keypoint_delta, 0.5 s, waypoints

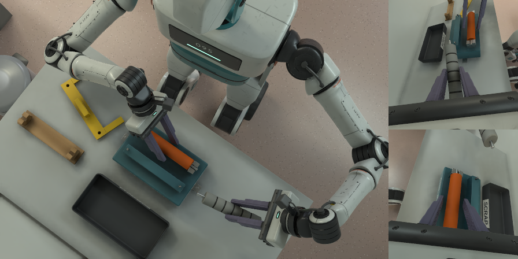R -68 1212 142, 31 79 -54, -55 -32 -77, 54. L 112 1141 -30, -70 71 11, 38 24 89, 33. Base. Camera 1295, 1 99 16, 100 -1 0

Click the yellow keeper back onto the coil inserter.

R461451540500500501500500501 L500499500488493471513508529 B500500500
